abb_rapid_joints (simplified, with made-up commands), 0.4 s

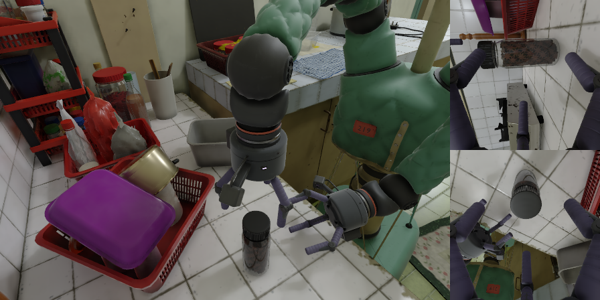R joints -13 62 15 36 -20 73 148, 703 -28 885, 0 0 -100, 79 -61 0, 102. L joints 6 33 81 51 144 58 -69, 622 3 767, 85 -50 -17, -38 -36 -85, 102. Torso joints 176. Camera 938 174 1232, -52 -62 -59, -73 68 -7
T_ROB_R: MoveAbsJ [-13.4,61.8,15.4,36.0,-20.5,72.6,148.3], v10, fine, tool0;
T_ROB_R: g_MoveTo 102.0;
T_ROB_L: MoveAbsJ [6.0,32.8,81.4,50.5,144.5,58.1,-69.3], v10, fine, tool0;
T_ROB_L: g_MoveTo 102.0;
Set_torso [175.9];

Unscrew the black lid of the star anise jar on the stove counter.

T_ROB_R: MoveAbsJ [-13.2,62.4,15.4,35.8,-20.5,72.3,148.3], v10, fine, tool0;
T_ROB_R: g_MoveTo 73.9;
T_ROB_L: MoveAbsJ [5.1,35.2,80.1,48.7,145.1,57.3,-68.9], v30, fine, tool0;
